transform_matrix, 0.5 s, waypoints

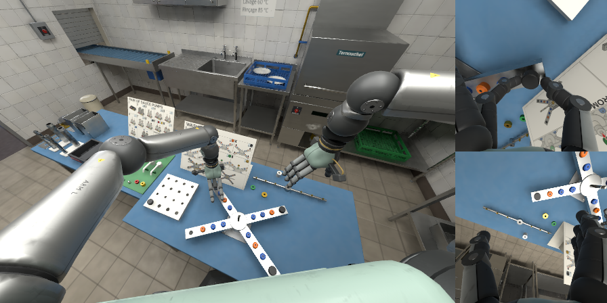R 397 -324 335, 0 0 -100, 0 100 0, 126, tips 0 -75 145, 23 74 147, 0 74 147, -23 74 147. L 554 8 88, -10 -2 -100, 99 8 -10, 28, tips 0 24 145, 23 -103 129, 0 -22 147, -23 -102 130. Base. Head -7 47. Camera 135 -11 779, 68 -8 -73, -12 -99 0
right matrix: -1.000 -0.002 -0.003 0.397 -0.002 1.000 -0.001 -0.324 0.003 -0.001 -1.000 0.335; gripper: 0.126; thumb: 0.000 -0.075 0.145; index: 0.023 0.074 0.147; middle: 0.000 0.074 0.147; ring: -0.023 0.074 0.147
left matrix: -0.084 0.992 -0.097 0.554 0.996 0.082 -0.019 0.008 -0.011 -0.098 -0.995 0.088; gripper: 0.028; thumb: 0.000 0.024 0.145; index: 0.023 -0.103 0.129; middle: 0.000 -0.022 0.147; ring: -0.023 -0.102 0.130
base: 0.000 0.000 0.000
head: -0.116 0.820

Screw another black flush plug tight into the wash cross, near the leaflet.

right matrix: -1.000 -0.002 -0.003 0.397 -0.002 1.000 -0.003 -0.324 0.003 -0.003 -1.000 0.335
left matrix: -0.040 0.994 -0.101 0.554 0.999 0.039 -0.011 0.007 -0.007 -0.102 -0.995 0.088; gripper: 0.008; thumb: 0.000 0.013 0.142; index: 0.023 -0.100 0.132; middle: 0.000 -0.005 0.142; ring: -0.023 -0.100 0.131
